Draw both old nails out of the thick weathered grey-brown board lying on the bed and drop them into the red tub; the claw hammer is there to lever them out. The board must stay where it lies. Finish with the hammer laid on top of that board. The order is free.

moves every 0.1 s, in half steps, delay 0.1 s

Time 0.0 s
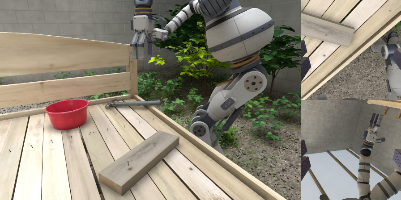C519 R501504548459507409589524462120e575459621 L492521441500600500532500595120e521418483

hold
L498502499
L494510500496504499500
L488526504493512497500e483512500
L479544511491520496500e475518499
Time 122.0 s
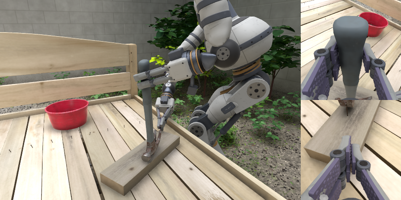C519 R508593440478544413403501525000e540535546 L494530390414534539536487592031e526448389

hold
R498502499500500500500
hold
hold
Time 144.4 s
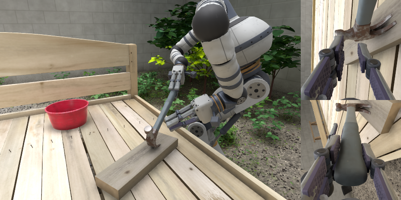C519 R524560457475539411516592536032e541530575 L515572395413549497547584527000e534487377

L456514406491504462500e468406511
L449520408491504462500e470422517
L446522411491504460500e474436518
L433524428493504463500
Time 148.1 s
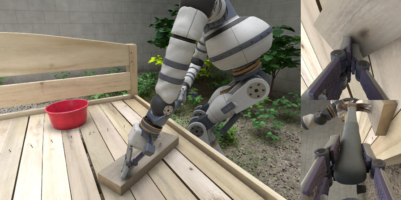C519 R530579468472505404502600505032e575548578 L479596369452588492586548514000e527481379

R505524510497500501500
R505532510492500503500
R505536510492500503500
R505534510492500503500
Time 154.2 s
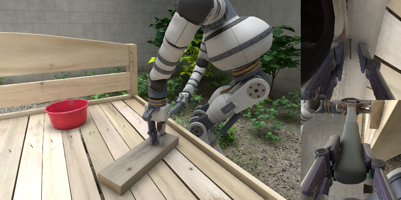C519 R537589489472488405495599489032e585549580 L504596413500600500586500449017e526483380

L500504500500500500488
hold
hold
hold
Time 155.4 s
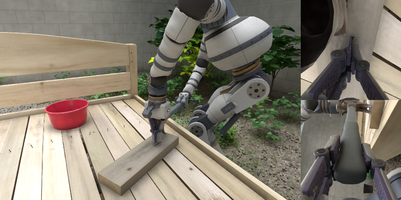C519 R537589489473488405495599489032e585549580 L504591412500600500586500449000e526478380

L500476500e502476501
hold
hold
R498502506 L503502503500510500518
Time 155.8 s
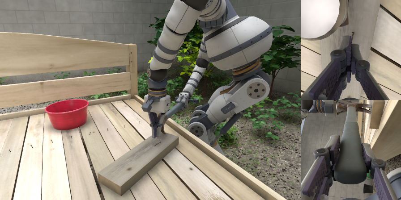C519 R537589489473488405495599489032e585549580 L504587413500600500586500449000e526475380

R494504511497500501500 L506504507500520500500
R492506514 L508510507500524500500e510520495
R493504512497500501500 L509516505500522500500
R495504509 L504522506500514500500
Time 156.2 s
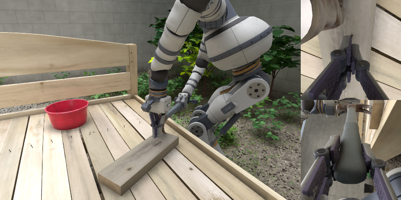C519 R536590491473487405494599488032e583549579 L505589414500600500578500438003e528478379

L504526501
L500526500
L500520500
L500516500
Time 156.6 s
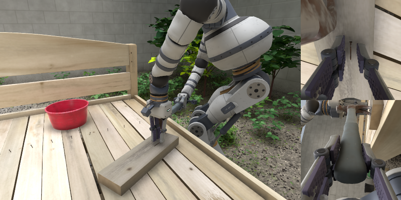C519 R535591492473486405494599487032e583549579 L505594414500600500576500435018e528483379

L500512500
L500508500
hold
hold
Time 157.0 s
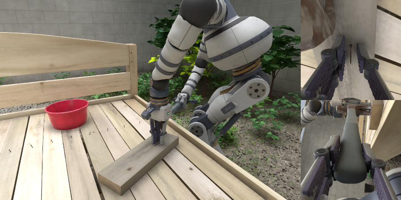C519 R535591492473486405494599487032e583549579 L505596414500600500576500435018e528484379

hold
L498506499500500500491
L498506499500500500491
L498506499500500500491
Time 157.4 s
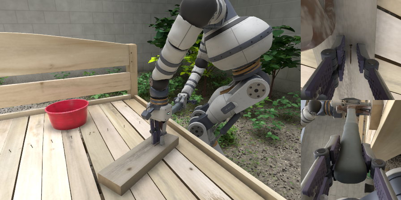C519 R535591492473486405494599487032e583549579 L505596414500600500576500435018e528484379

hold
hold
L500504500500500500495
hold
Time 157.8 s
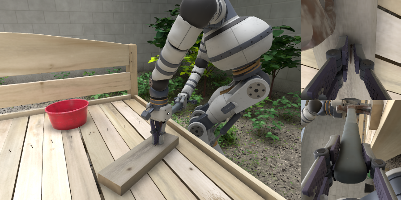C519 R535591492473486405494599487032e583549579 L505596414500600500576500435005e528485379

hold
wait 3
L500500500
L500496500
L500492500
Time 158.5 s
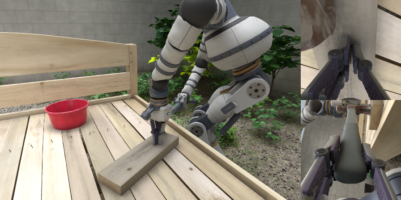C519 R535591492473486405494599487032e583549579 L505596414500600500576500435003e528485379

L500488500
L500484500
L500480500
L500474500
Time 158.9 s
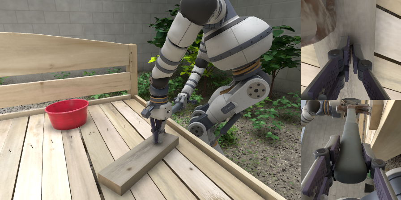C519 R535591492473486405494599487032e583549579 L505593414500600500576500435003e528481379

L500470500
L500468500
L500468500
L500480500
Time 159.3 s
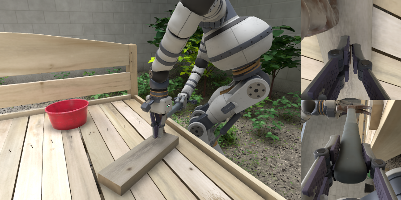C519 R535591492473486405494599487032e583549579 L505587414500600500576500435003e528475379

hold
hold
hold
L477490504500498504500
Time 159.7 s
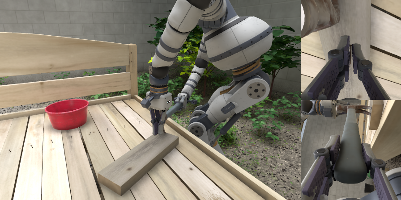C519 R535591492473486405494599487032e583549579 L505585414500600500576500435003e528474379

L450478509503494508500
L425466512505490510500
L411462515506490513500
L402458516505488515500e501522498
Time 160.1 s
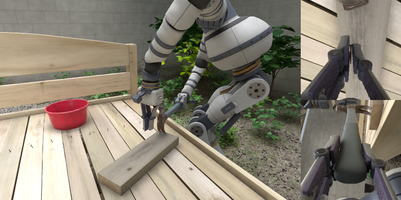C519 R535591492473486405494599487032e583549579 L491579417493600503579507439003e528474379

L401458518507488515500e498532499
R500494500502502501500 L405464526506488517500e491540501
R498488499504502500500 L406470535506488517500
R499480497508500497500 L407480548506488517500
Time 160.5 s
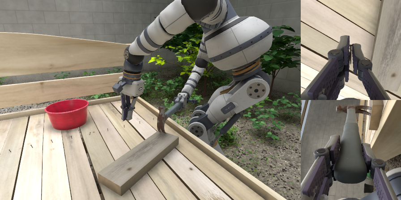C519 R535589492473489404495599490032e584548581 L471571422482598507583518447003e527483380

R498470495510500495500 L412490558504486517500
R497462492513500494500 L413494565504486519500e454560530
R495456490515500493500 L415496566506486519500e452554537
R494452487515500493500 L414496568506486519500e451554544
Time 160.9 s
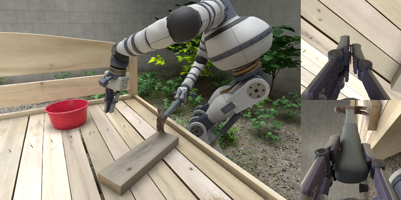C519 R534582490472502404500600502032e584543590 L453569435471595508585529456003e517496386

R495452485515498493500 L417498567506486519500e451554550
R492450482517498494500 L416496569507488520500e454548553
R491448479518498492500 L416496569507488520500e451534556
R490450477518498492500 L414496568507486520500e451528561
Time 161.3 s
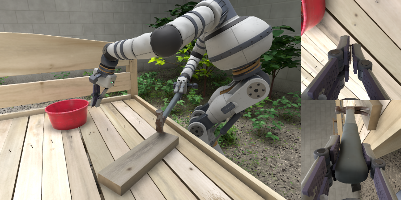C519 R533572486472519406507598518032e574536598 L435568450459591510584541466003e507506398

R491454477516498491500 L417496567508488518500e456530565
R490458477515500493500 L419498568508488518500e460530571
R491462477513498494500 L417500567508488518500e463528576
R491466479513498494500 L418512565506490517500e464526583
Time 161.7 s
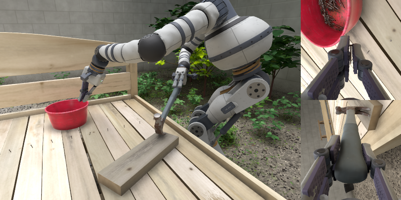C519 R531563481474534410513594531032e556527598 L418568464449585511582552476003e497511413

R491470479511498493500 L422526560505492515500e469522589
R492474482508500495500 L431538551e474518591
R494480487505500498500 L445542539502498507500
R497484490503500499500 L458540527
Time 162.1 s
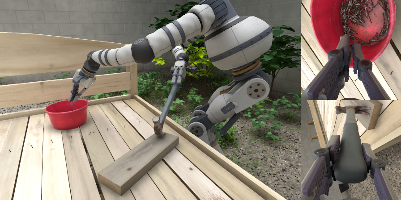C519 R529558478476543413517590540032e544519594 L403575475444582511580557480003e491514433

R498488493503500499500 L469534520
R500492496 L482522513499500502500
R498496499497500501500
hold
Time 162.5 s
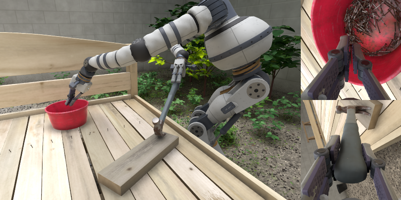C519 R529557477477545414518589542032e542517593 L399579478443581511579558481003e490514442

R500498500
hold
R500498500495500502500
L501500498500500500540
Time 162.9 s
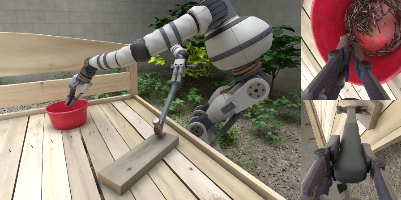C519 R529557477476545414517589541032e542518593 L399579478443581511579558481003e490514442

L500500500500500500540
R500498500 L500500500500500500540
L500500500500500500540
L500500500500500500540
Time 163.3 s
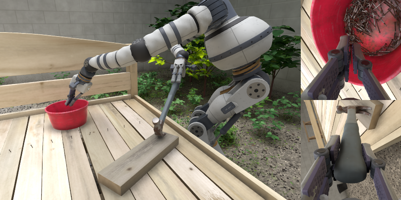C519 R529557477476544414517589541032e542518593 L399579477443581511579558481012e490514442

R500498500495500502500 L500500500500500500540
L502500501500500500519
hold
hold
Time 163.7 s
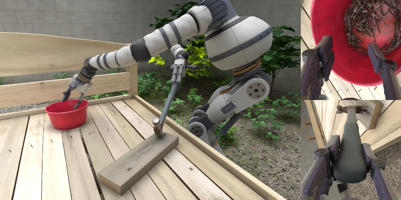C519 R529557477476544413517590541032e542518593 L399579477443581511579558481054e490515441

hold
L516484487498502499500
L535466470496504499500
L554450452494506498500e523494395
L567446442495508496500e531486390
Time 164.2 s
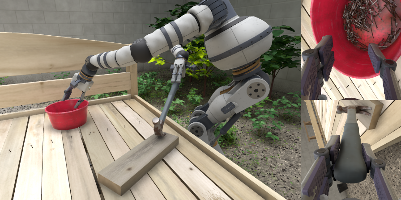C519 R529557477476544413517590541032e542518593 L404574473443582510579558478054e492514428

L577456433496506494500e539480391
L579472427497504492500e545476399
L580492424498504493500e548474407
L578506423498502493500e554470414
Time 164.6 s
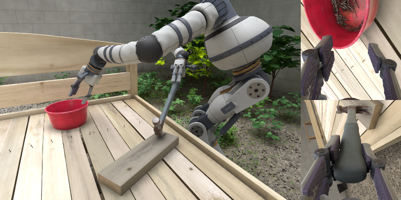C519 R529557477476544413517590541032e542518593 L419566459445583510579555474054e501509406

L581514422499502491500e558466421
L581516422499502491500
L582518420501502492500
L582518418501500492500
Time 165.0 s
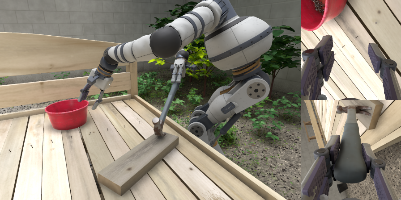C519 R529557477476544413517590541032e542518593 L436569443448585510581552472054e514500390

L580516419499500491500
L582516420
L582516420498502493500
L582516420
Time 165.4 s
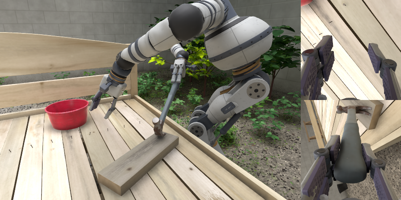C519 R529557477476544413517590541032e542518593 L452572426452587510582549472054e525486380

L583516422500500500500
L582512431502498505500
L563508453504500506500
L536504477502500505500
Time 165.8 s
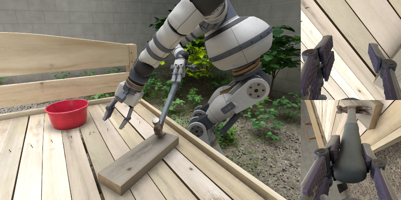C519 R529557477476544413517590541032e542518593 L469574411450586510582551472054e535474377

L521500484500500506500e524496494
L518500486500500506500e540512490
L519502490502500507500e554526486
L520502493503500508500e557532490
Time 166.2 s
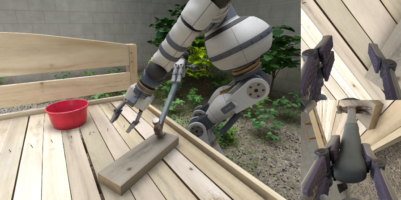C519 R529557477476544413517590541032e542518593 L473575407446583511579555472054e543476375

L519502494504498506500e559534492
L519504494502498505500e553528495
L519502494502500507500e550524498
L532502484504500512500e585536502
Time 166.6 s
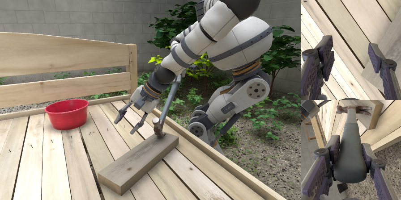C519 R529557477476544413517590541032e542518593 L477575406442580512576559474054e554482374

Re509508504 L553502473508498524500e642560522
L574504468511498534500e669568545
L583506467512500537500
L581504467512498537500
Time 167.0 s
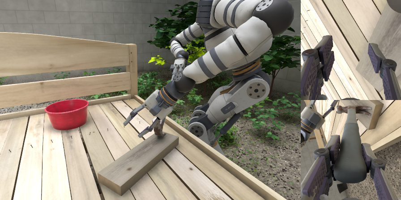C519 R529557477476544413517590541032e542518593 L489576401428568516565573479054e584494381

R498496499495500502500 L582502471512498537500e577512546
L581502484513494533500e543494527
L571498505515484527500e518484509
L562500534520478520500e512492507
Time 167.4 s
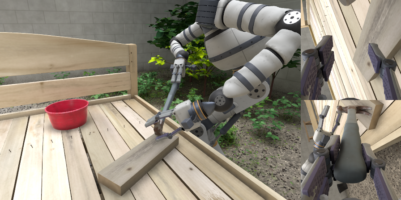C519 R529557477476544413517590541032e542517593 L506576397413546519545589489054e596495388

L552498556524476516500e507500505
L546498571525476512500e504510506
L541496578525476512500e502516505
L539496583525476512500e501530509
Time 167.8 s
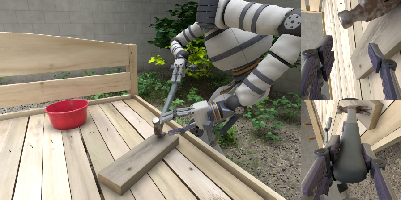C519 R529557477476544413517590541032e542517593 L517576409406534509535593511054e598497390

L535496594528478511500e491544507
L525496597526480510500e486556510
L515498589521484508500e482560513
L510498576515488506500e477556510
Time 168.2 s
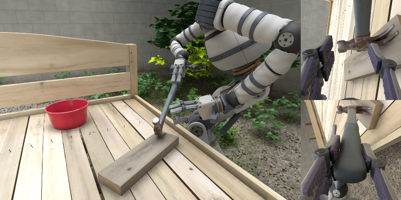C519 R529557477476544413517590541032e542518593 L523575429403525498523591533054e597508394

R501498498 L506498562513492505500e474550507
L503500542509496504500e477536504
L501500520e485516499
L500500504e491504496
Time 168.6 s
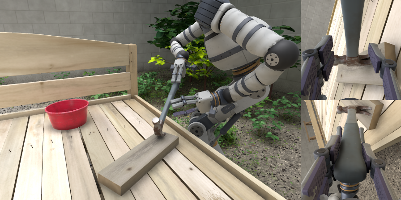C519 R529557477476544413517590541032e542518593 L525574440403522493518589542054e594516396

hold
hold
L481504499e481510493
L460510498e462520488
